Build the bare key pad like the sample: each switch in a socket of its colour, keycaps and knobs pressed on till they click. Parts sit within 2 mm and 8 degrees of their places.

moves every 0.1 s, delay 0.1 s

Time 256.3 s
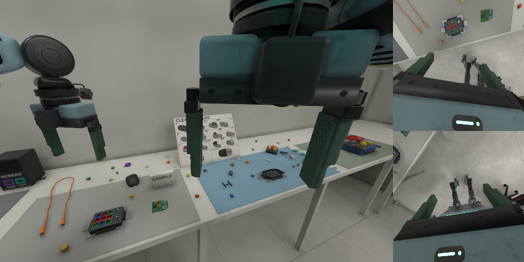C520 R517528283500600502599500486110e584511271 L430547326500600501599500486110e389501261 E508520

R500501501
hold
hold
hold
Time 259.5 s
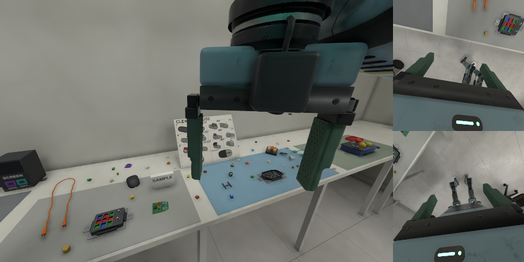C520 R517529284500600501599500486110e584511271 L374562291502600502595498532110e359528217 E508520

L504517497499502499500e494523503
L506516499499502499500e495521505
L508514500499503499500e496520506
L509513502499504500500e497517508
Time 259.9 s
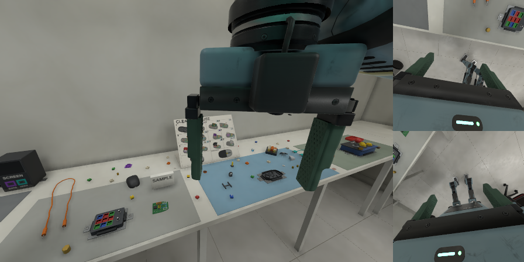C520 R517529284500600501599500486110e584511271 L376568290504600501595496530110e357538218 E508520

L509511503499504500500e498514510
L509509503500503500500e498514507
L509507503500503501500e499511509
L509506503500504501500e499511509
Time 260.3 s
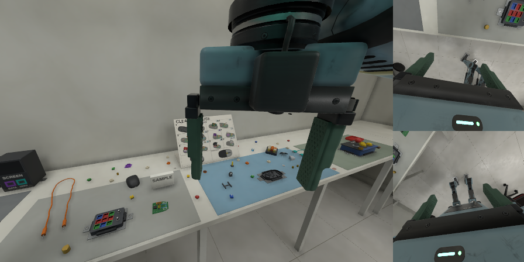C520 R517529284500600501599500486110e584511271 L380574291504600500597497524110e355545222 E508520

L508505503500503501500e499509507
L508504503500503501500e500506508
L507503503500503501500e500504507
L505502502500502501500e500505506
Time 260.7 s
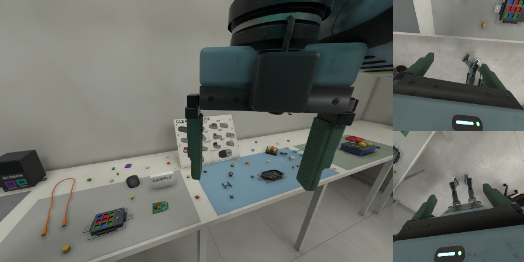C520 R517529284500600501599500486110e584511271 L383576292502600499598498520110e355548226 E508520

L505501502501502501500e500504505
L504501502501502501500
hold
L502501501
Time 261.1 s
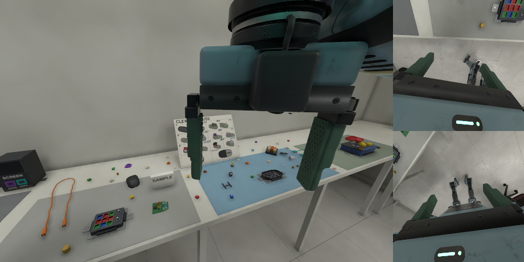C520 R517529284500600501599500486110e584511271 L386576293500600500599500516110e355550228 E508520

hold
L500500500
hold
hold
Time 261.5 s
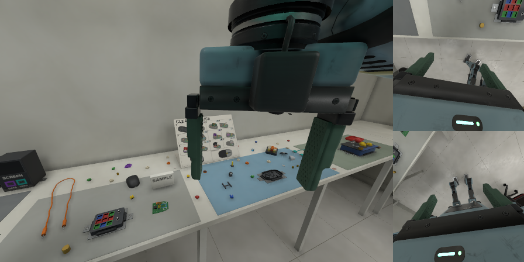C520 R517529284500600501599500486110e584511271 L386576293500600500599500516110e355550228 E508520

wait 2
R499500499499501501500
R498501498498502503500
R497501496497503504500
R496502494496504505500
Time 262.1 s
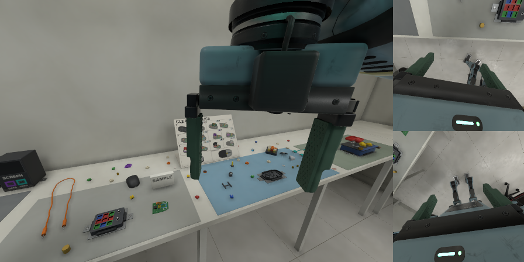C520 R517529283498600499599502484110e585511272 L386576293500600500599500516110e355550228 E508520

R494502493494506507500e508503499
R494501491492507508500e510502498
R493500490491509509500e510504499
R491499488489511511500e511506499
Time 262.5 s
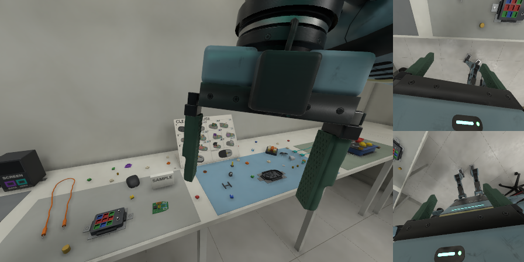C520 R514530280488599491597510476110e588513271 L386576293500600500599500516110e355550228 E508520

R490497487486512512500e513506498
R489495485484513512500
R489492484482514512500
R489488484479516512500e516510498
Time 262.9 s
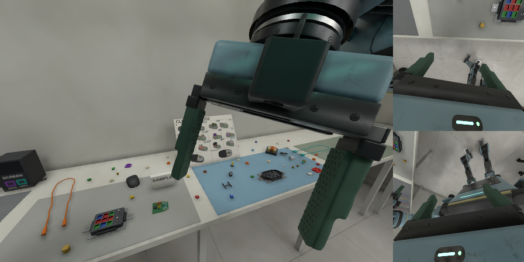C520 R510529274468592476588519456110e593515271 L386576293500600500599500516110e355550228 E508520

R489484484476517512500e518508495
R490479486473518512500e518511496
R492475488470519512500e519513496
R493470490467520511500e519513495
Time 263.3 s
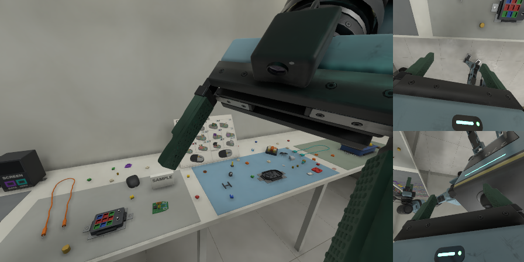C520 R505522268444572458569512429110e600520270 L386576293500600500599500516110e355550228 E508520

R495467494463520510500e521514493
R498463500460519510500e521514492
R502460507456519509500e521515491
R506460514453518508500e521516490
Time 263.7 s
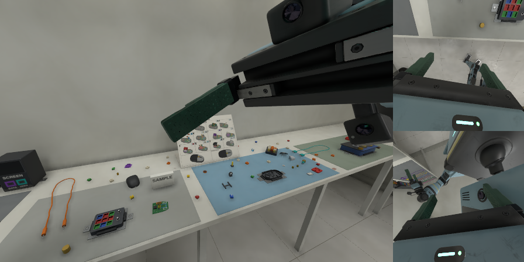C520 R503507265421534449545477414110e609525267 L386576293500600500599499516110e355550228 E508520

R510461522450516508500e521516489
R515462530447514509500
R520468538445513509500
R525475546443511509500
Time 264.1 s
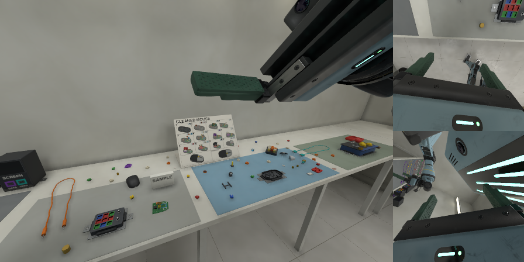C520 R507490274408488463532424444110e618532262 L386576293500600500599499516110e355550228 E508520

R529483551441509510500
R533494556439508512500
R537506558438507513500
R539519558437506515500
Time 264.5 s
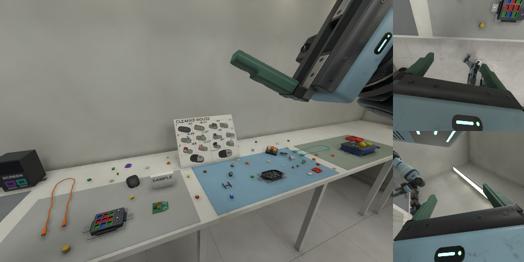C520 R520482297409458504542411518110e627539255 L386576293500600500599500516110e355550228 E508520

R541532554437505517500
R542545550437505519500
R542556542438506520500
R541565531439507521500
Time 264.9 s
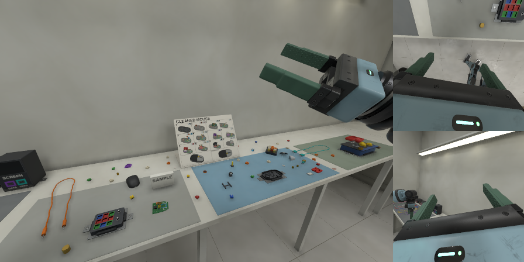C520 R536493318421461547560463571110e635545245 L386576293500600500599499516110e355550228 E508520

R541567519443509519500e514508473
R543561507452513513500e512502472
R547545497466515503500e511500471
R551535490476514494500
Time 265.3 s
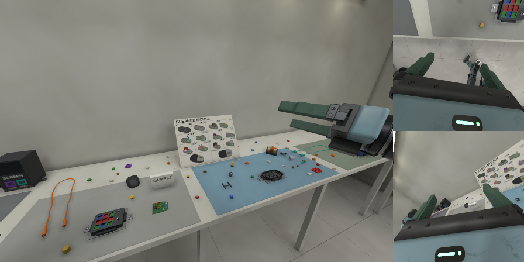C520 R557524330439502579568551552110e641549233 L386576293500600500599500516110e355550228 E508520

R552529484480513489500
R550528478481511487500
R546526472482508488500
R542525467482506489500
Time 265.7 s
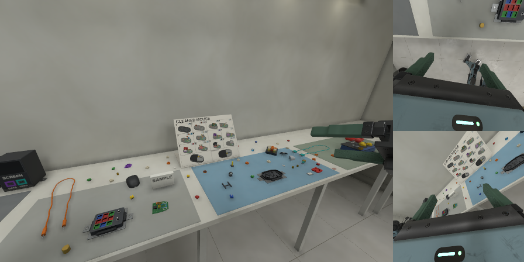C520 R576536324455532584581555522110e645549220 L386576293500600500599499516110e355550228 E508520

R538524463481504490500
R534523461481503491500
R532523460481502491500
R532526461481503492500
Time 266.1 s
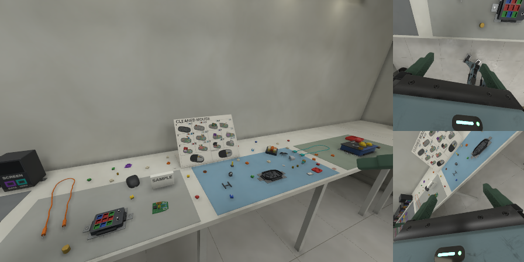C520 R596548307471563572590543499110e647549207 L386576293500600500599499516110e355550228 E508520

R533528465481505493500
R533529467481506494500
R532528468481506494500
R530526468481506494500
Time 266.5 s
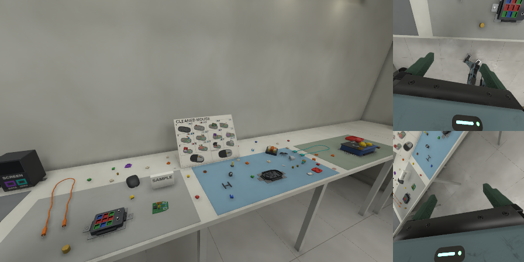C520 R611560291482583553594531483110e647550198 L386576293500600500599500516110e355550228 E508520

R527522469482506495500
R524519469483505496500
R521515470484505496500
R517512472486504496500
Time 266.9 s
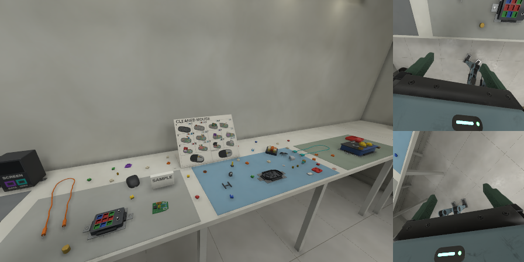C520 R623570276492595529593517468110e646551193 L386576293500600500599500516110e355550228 E508520

R515509474488504497500
R513507477489503498500
R511506480490502498500
R509505483492502499500
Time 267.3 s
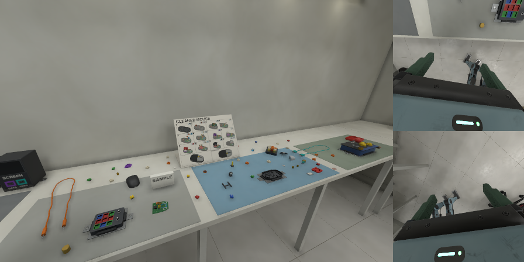C520 R630575265498599511592506460110e646551190 L386576293500600500599500516110e355550228 E508520

R507503487494502499500
R504501490496501499500
R502501494497501499500
hold
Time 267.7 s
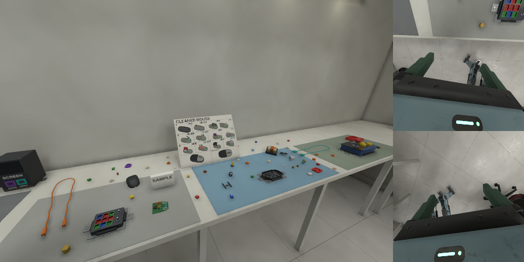C520 R633576259500600501591501458110e645551188 L386576293500600500599500516110e355550228 E508520

hold
R500500500
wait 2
E497508
E489531
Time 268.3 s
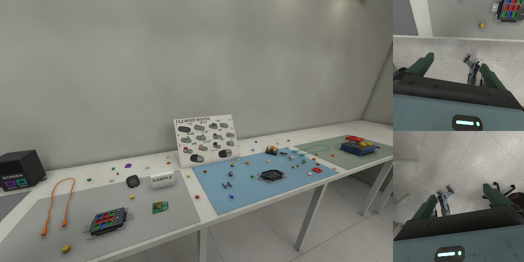C520 R633576258500600500590500457110e645551188 L386576293500600500599500516110e355550228 E508520

E478560
E471580
E471580
E479557
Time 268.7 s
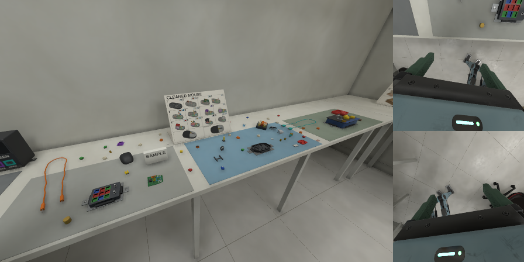C529 R631573266500600500593500462110e647548196 L382573287500600500598500522110e355546220 E505529

hold
hold
hold
hold
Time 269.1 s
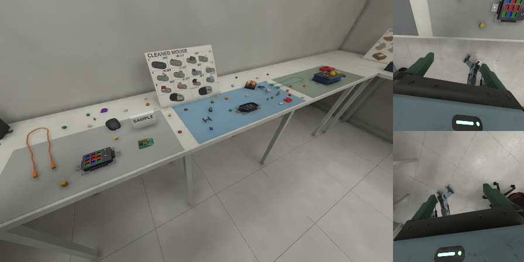C543 R627567278500600500596500471110e649542210 L377567278500600500595500530110e357541209 E500543

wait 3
B500499501
B501497502
B503493504
B504490505
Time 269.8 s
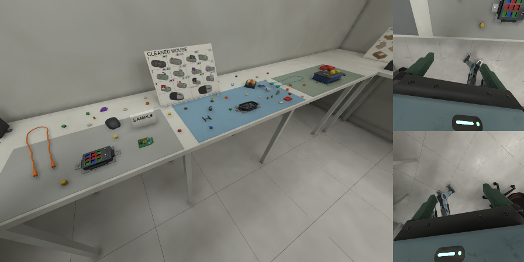C543 R627567279500600500596500471110e650542211 L377567277500600500595499530110e357541209 E500543

B505488507
B506485509
B507482511
B507480512
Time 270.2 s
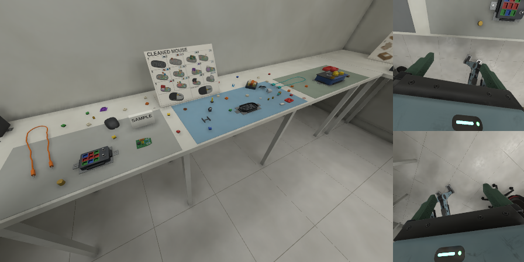C543 R627567279500600500596500471110e650542211 L377567277500600500595499530110e357541209 E500543

B508478514
B510475515
B511473516
B511471518
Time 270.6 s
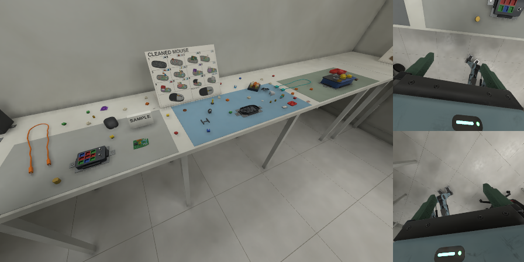C543 R627567279500600500596500471110e650542211 L377567277500600501595499530110e357541209 E500543

B512469519
B513467519
B513466520
B514465522
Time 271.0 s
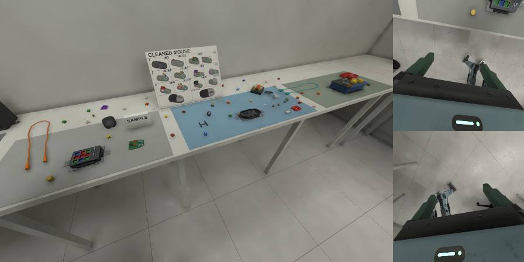C543 R627567279500600500596500471110e649542211 L377567277500600501595499530110e357541209 E500543

B515463523
B515462522
B515462522
B515462523
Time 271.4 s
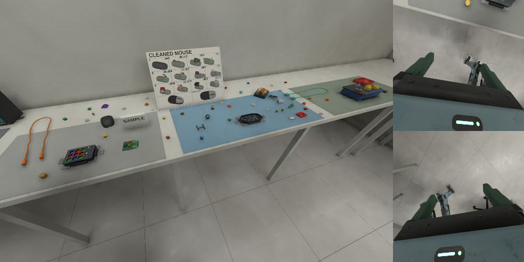C543 R627567279500600500596500471110e649542211 L377567277500600500595500530110e357541208 E500543

B515462524
B515461524
B515461523
B515462523
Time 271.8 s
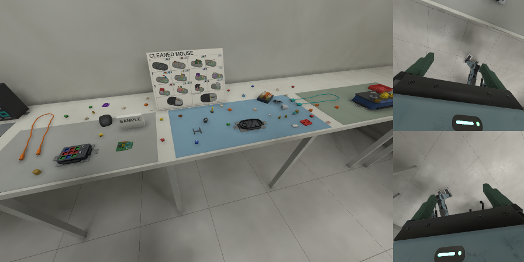C543 R627567279500600500596500471110e650542211 L377567277500600500595499530110e357541209 E500543

R500500500 B515462523
B515463523
B515464522
B514466520
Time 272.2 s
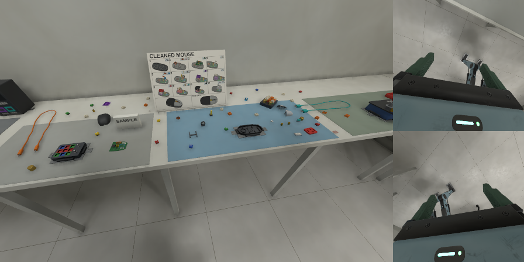C543 R627567279500600500596500471110e651542213 L377567277500600500595499530110e359541208 E500543

B513467520
B512468519
B511470518
B511472517
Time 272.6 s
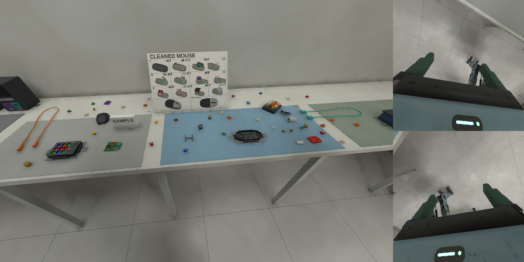C543 R627567279500600500596500471110e649542211 L377567277500600500595500530110e357541209 E500543

B510475516
B509477514
B508479512
B507481511
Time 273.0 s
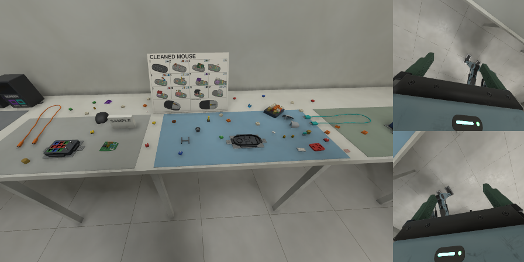C543 R627567279500600500596500471110e650542212 L377567277500600500595500530110e358541208 E500543

B506484510
B505487508
B504490506
B503493504
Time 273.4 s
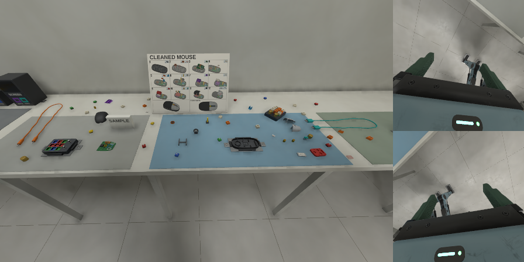C543 R627567279500600500596500471110e649542211 L377567277500600500595500530110e356541208 E500543

B502495503
hold
hold
hold
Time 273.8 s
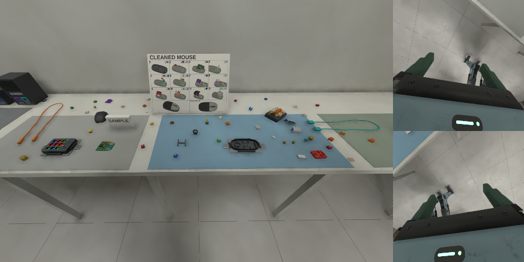C543 R627567279500600500596500471110e649542210 L377567277500600500595500530110e356541208 E500543

hold
hold
hold
L500512500500508500493
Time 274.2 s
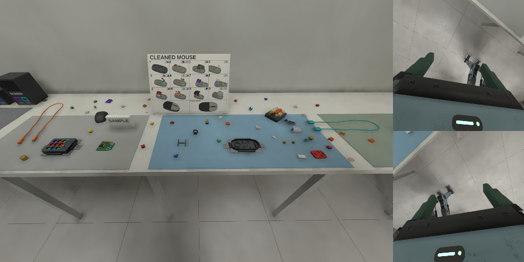C543 R627567279500600500596500471110e649542211 L377567277500600500595500530110e357541209 E500543

L500526500500518500500
L499538499500526500493
L500545499500532500500
L500545499500534500493
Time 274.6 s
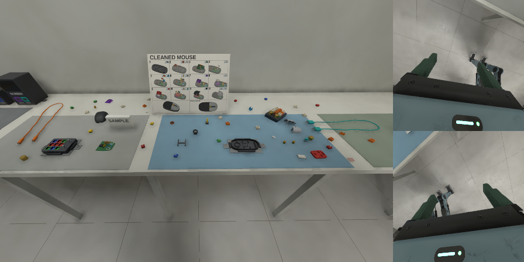C543 R627567279500600500596500471110e649542211 L377575278500600500599500513097e357540205 E500543

L500541500500533500500
L500533500501528500493
L500523500501521500500
L500512500500512501493
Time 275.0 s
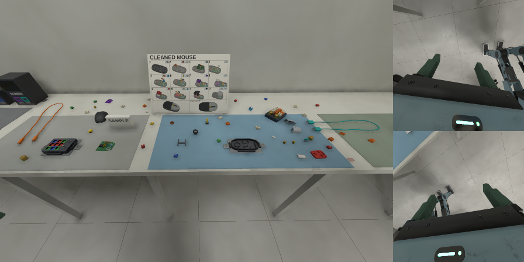C543 R627567279500600500596500471110e649542210 L377595277501600500592499460082e357540203 E500543

hold
L500500500500500500493
hold
L500499500500500500493
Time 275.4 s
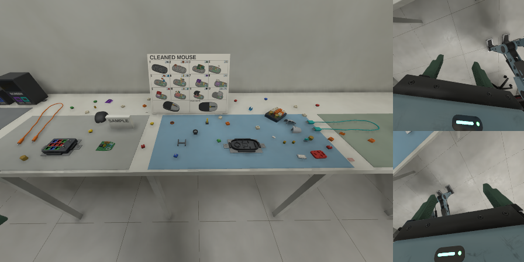C543 R627567279500600500596500471110e649542210 L377598277500600500587500450068e357540203 E500543

hold
L500500500500500500493
hold
L500500500500500500493
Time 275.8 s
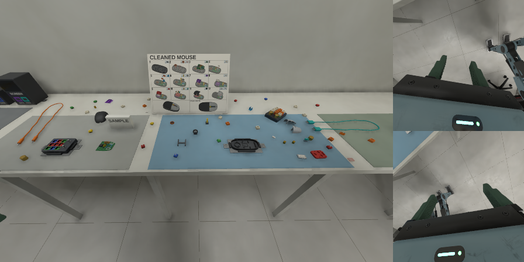C543 R627567279500600500596500471110e649542211 L377598277500600500587500450054e357540203 E500543

hold
L500500500500500500493
B502498496
L500500500500500500493 B507495490
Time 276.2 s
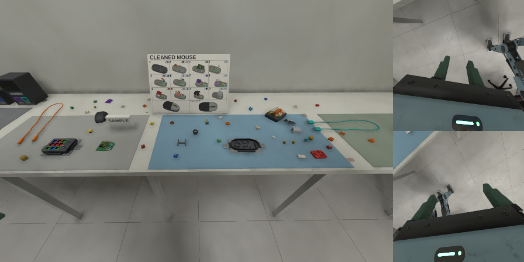C543 R627567279500600500596500471110e649542211 L377598277500600500587500450041e357540203 E500543

B512490483
L501500502500500500497 B516486477
B521482471
B525478464
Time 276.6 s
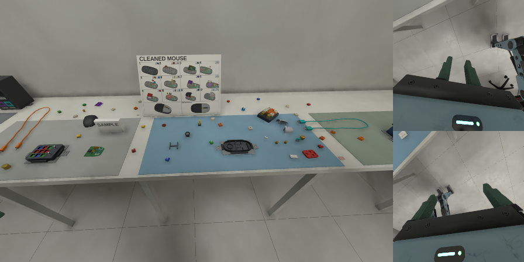C543 R628567279500600500596500471110e651542210 L378598277500600500587500450030e358540206 E500543

B528475458
B532471453
B535468449
B537466445
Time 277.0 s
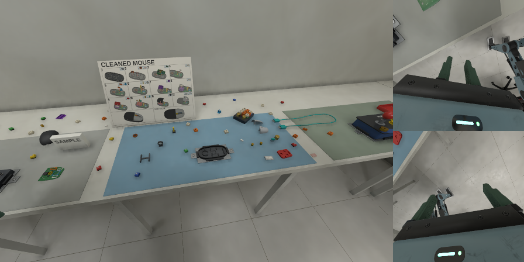C543 R628567279500600500596500471110e651542210 L377598277500600500587500450030e359540208 E500543

B539464441
B541462439
B543461436
B543460435
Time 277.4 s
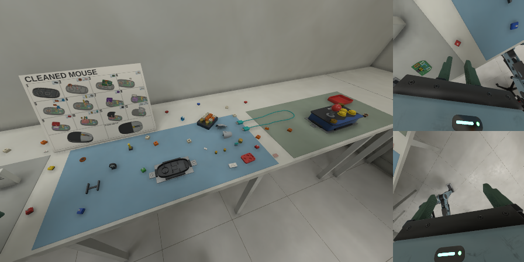C543 R628567279500600500596500471110e650542211 L378598277500600500587500450030e358540203 E500543

B543459435
B543460436
B543461436
B542462438
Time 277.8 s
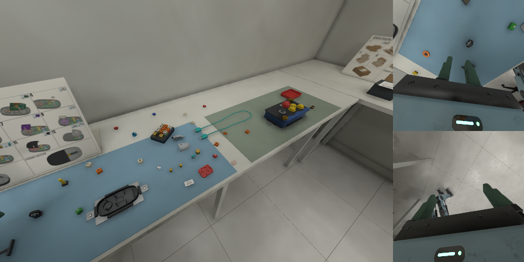C543 R627567279500600500596500471110e652542209 L377598277500600500587500450030e360540209 E500543

B540463440
B538464443
B536467446
B533470451
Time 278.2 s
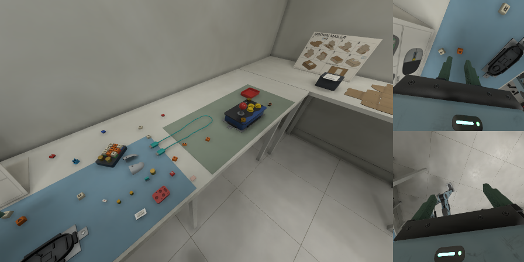C543 R627567279500600500596500471110e649542210 L377598277500600500587500450030e357540203 E500543

B530474456
B526477462
B522480468
B518484474
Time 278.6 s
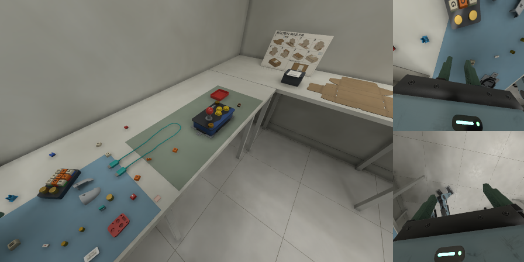C543 R627567279500600500596500471110e651542210 L377598277500600500587500450030e358540206 E500543

B514489480
B509493487
B504496494
hold
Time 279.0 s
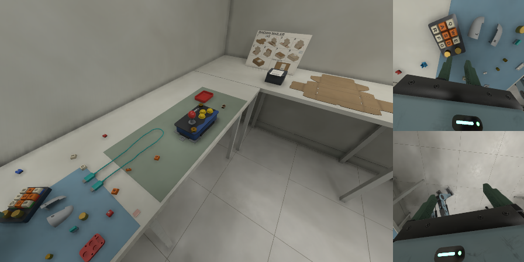C543 R627567279500600500596500471110e649542210 L377598277500600500587500450030e357540203 E500543

hold
hold
hold
hold
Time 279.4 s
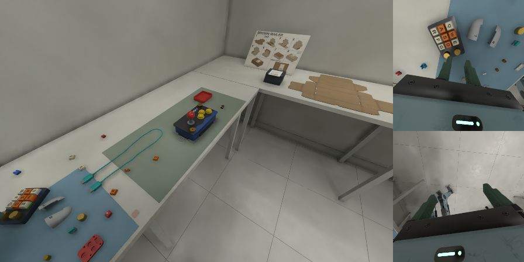C543 R627567279500600500596500471110e649542211 L377598277500600500587500450030e357540203 E500543

hold
hold
L492500511
L484500522
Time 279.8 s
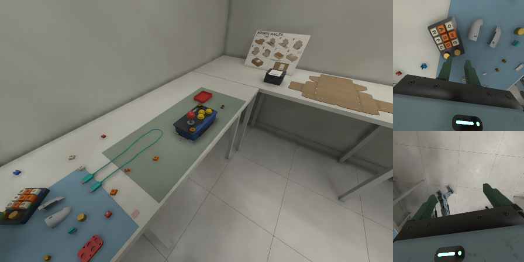C543 R627567279500600500596500471110e649542211 L377598278500600500587500450030e357540203 E500543

L477501532
L472501539
L469500544
L467500547
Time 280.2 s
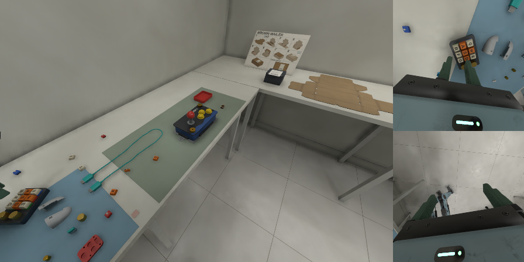C543 R627567279500600500596500471110e649542211 L366598293501600500587499450030e356543214 E500543

L466501549500500501500
L466501548
L469500542
L474499536e514502541
